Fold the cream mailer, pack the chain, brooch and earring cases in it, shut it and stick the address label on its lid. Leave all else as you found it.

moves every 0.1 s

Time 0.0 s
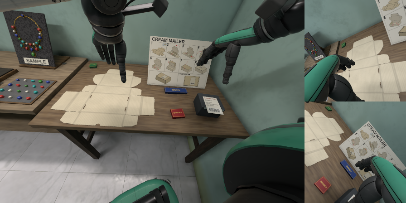C546 R554542329501600500461501592096t515488623i521606624m504606625r487607622l472604602e614553277 L474546329499600500540500408096t515512623i521394624m504394625r487393622l472396602e412514264 E476536

hold
B502503498
B506510494
B513519489
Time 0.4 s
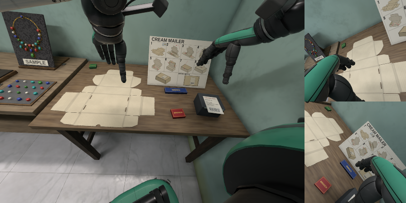C546 R553542329500600500461500592096t515488623i521606624m504606625r487607622l472604602e614553278 L474545329499600500540501408096t515512623i521394624m504394625r487393622l472396602e412515263 E477536

B519528483
B525536477
B530543473
B535549470
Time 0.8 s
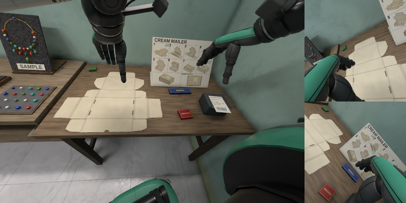C546 R554542329501600500461501592096t515488623i521606624m504606625r487607622l472604602e614553278 L474545329499600500540500408096t515512623i521394624m504394625r487393622l472396602e412515264 E476536

B537552467
B538554466
B539555466
B538554467
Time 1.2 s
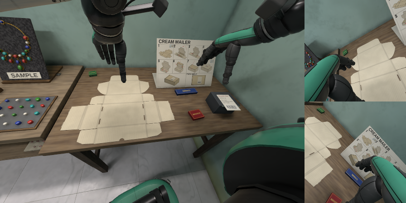C546 R554542329501600500461501592096t515488623i521606624m504606625r487607622l472604602e617553278 L474545329499600500540500408096t515512623i521394624m504394625r487393622l472396602e415515262 E476536

B535550469
R501500500 L501500500 B531545472
B527538476
B521531481
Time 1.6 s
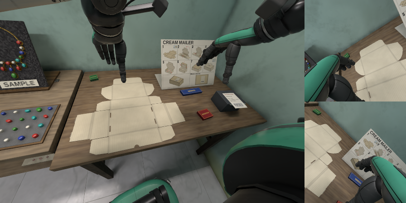C546 R554542329501600500461501592096t515488623i521606624m504606625r487607622l472604602e617553278 L474546329500600500540500408096t515512623i521394624m504394625r487393622l472396602e414514263 E476536

B515522486
B509513492
hold
hold
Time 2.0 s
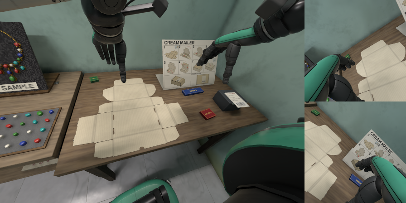C546 R554542329501600499461501592096t515488623i521606624m504606625r487607622l472604602e615553277 L474546329500600500540500408096t515512623i521394624m504394625r487393622l472396602e412514264 E476536

hold
hold
hold
hold
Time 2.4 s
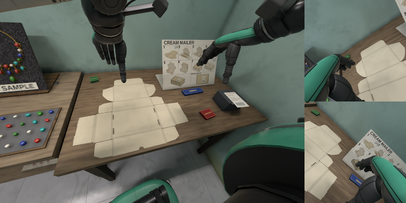C546 R554542329501600499461501592096t515488623i521606624m504606625r487607622l472604602e615553277 L474546329499600500540500408096t515512623i521394624m504394625r487393622l472396602e412515264 E476536

hold
hold
R500497499 L500497499e501502501
R500490499e498495501 L500490499e503508503
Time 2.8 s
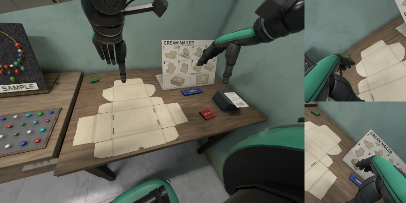C546 R553542329501600499461501592096t515488623i521606624m504606625r487607622l472604602e614554278 L474545329499600500540500408096t515512623i521394624m504394625r487393622l472396602e412516264 E476536

R501482498501500500500e497488502 L501481499501500500500e506508503
R501475498e498481502 L501475498e509505502
R500474499e499476501 L501474498e510502501
R500475500e500476499 L500476500e510496499
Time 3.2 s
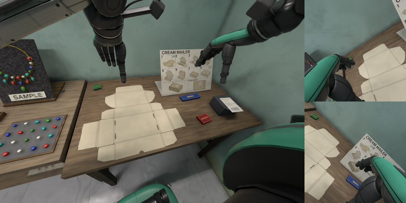C544 R552541333501600500460500592096t515488623i521606624m504606625r487607622l472604602e612556283 L472544333500600501540501408096t515512623i521394624m504394625r487393622l472396602e413528269 E476536

R500479500e500479498 L500480501e509495498
R499482500e499481498 L499483501e509497498
R499484501e498483497 L499485501e510500498
R500489502e497489497 L500490501e511504498
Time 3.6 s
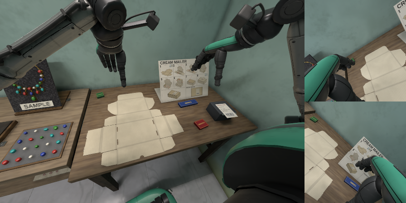C542 R550544338501600500460500592096t515488623i521606624m504606625r487607622l472604602e610558286 L470548338500600501540501408096t515512623i521394624m504394625r487393622l472396602e416537272 E476536

R500497501499500500500e497497499 L500497501e509510500
Le505509501
L499501501499500500500
hold
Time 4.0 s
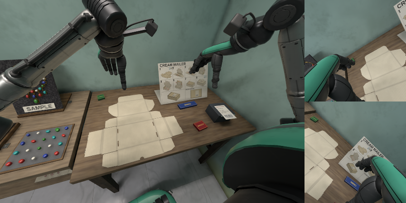C542 R549546339501600499460501592096t515488623i521606624m504606625r487607622l472604602e609559287 L470550338500600500540500408096t515512623i521394624m504394625r487393622l472396602e418541272 E476536

hold
R500498499 E504503
L501499499 E522516
E547534
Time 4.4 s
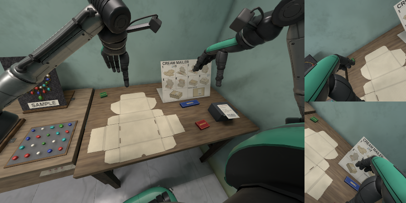C543 R552546338501600499462501593096t515488623i521606624m504606625r487607622l472604602e610558285 L472549339500600500538500408096t515512623i521394624m504394625r487393622l472396602e419541275 E478537

E565547
E562545
E541530
hold
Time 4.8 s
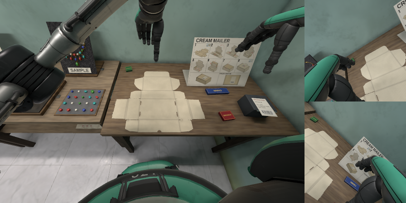C553 R576542324501600499486501599096t515488623i521606624m504606625r487607622l472604602e620555258 L500546345499600500515500401096t515512623i521394624m504394625r487393622l472396602e432537295 E492548

hold
hold
hold
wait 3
Li499500500m500510500r500504501
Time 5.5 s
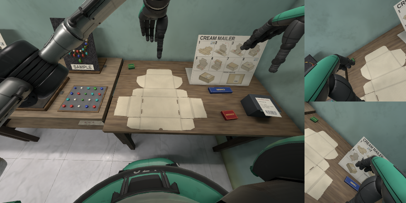C554 R579542322501600499488501599096t515488623i521606624m504606625r487607622l472604602e621554256 L502545345499600500512500401096t515512623i521394624m504394625r487393622l472396602e434537297 E493549

Li497500500m500534493r500524499l501512505
Li495500500m501554471r501557481l504543504
Lm502547457r502558455l507562480
Li497500500m502524463r503535451l505547456
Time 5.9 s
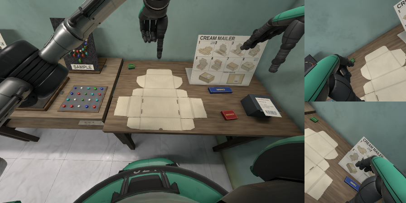C554 R579542322501600499488501599096t515488623i521606624m504606625r487607622l472604602e621554256 L502545345499600500512500401072t515512623i516396624m505454589r489458588l478454594e434537297 E493549

Lr501509471l502519459
Lm500502493
Lm500500495r500500495l501499493
Lr500499496l500499497
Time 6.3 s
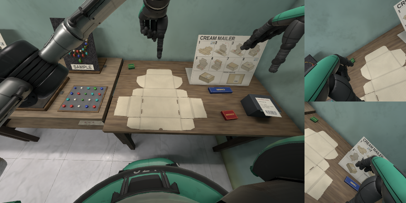C554 R579542322501600499488501599096t515488623i521606624m504606625r487607622l472604602e621554256 L502545345499600500512500401072t515512623i515395624m506456575r490460569l479461561e434537297 E493549

Ri499500500m500490500r500497501 Lr500499496l501500498
Ri497500500m500466493r500476499l501488505 Ll500500499
Ri495500500m501446471r501442481l505457504
Ri495500500m502453457r502442455l507438480
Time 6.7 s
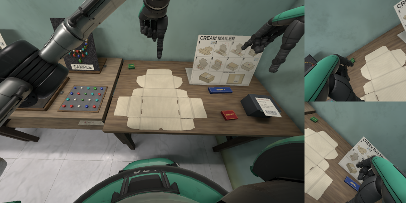C554 R579542322501600499488501599078t515488623i517605624m505557606r488559611l475571608e621554256 L502545345499600500512500401072t515512623i515395624m506456574r490460566l478461560e434537297 E493549

Rm501476463r503466451l505453456
Rm501493482l502481459
Rm501498493l500499479
Rm500500495l501500495
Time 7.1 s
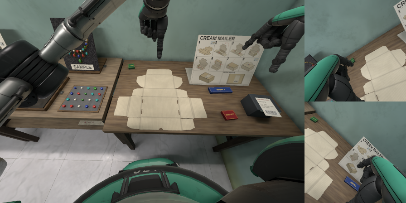C554 R579542322501600499488501599072t515488623i515605624m506543577r490540570l478538563e621554256 L502545345499600500512500401072t515512623i515395624m506456574r490460566l478461560e434537297 E493549

Rm500500496r500500496l501501496
Rr500500498l501500498
Rr500500498
Rr500500499l500500499
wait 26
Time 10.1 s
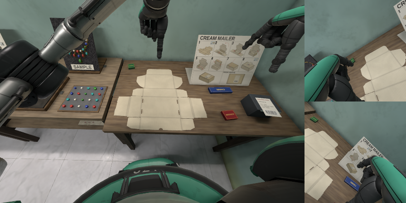C554 R579542322501600499488501599072t515488623i515605624m506543574r490540566l479539559e621554256 L502545345499600500512500401072t515512623i515395624m506456574r490460566l478461560e434537297 E493549

R487516508500492500500t500502501i500494502e502501494 L500518489502502500500t500498501i500506502e485502498
R473532516500484500500t500507502i500491502e501503492 L500537479503504500500t500493501i500511501e473504495
R467540519500480500500t500505501i500492502e499506496 L498546474502504500500t500488501i500514500e474512493
R467538519501480501500t500517503i500481502m500500498r500501498l500501499e496508502 L499545474502504499500t500487501i500511496e480519492
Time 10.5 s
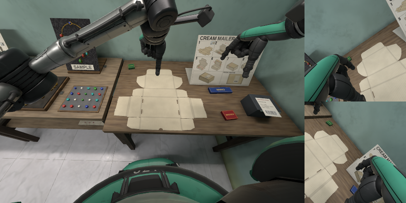C554 R568555329501600499466502594061t515493624i515596626m506543574r490540566l479539559e621555254 L502560337499600504507504400056t515504624i515409625m506456574r490460566l478461560e426539295 E493549

R468540519501480501500t500504500i500499500m500501500r500501500l500501500e494512507 L500545474502504499500i500511488
R469539520501480501500m500500501l500500501e493511511 L500544475502504500500i501511484
R468539520501480501500m500500501e491512514 L500545475502504500500t500499497i500503492
R468539520501480501500t500506501i500492500m500500499r500500499l500500499e486516518 L500544475502504500500t500494492i500502494
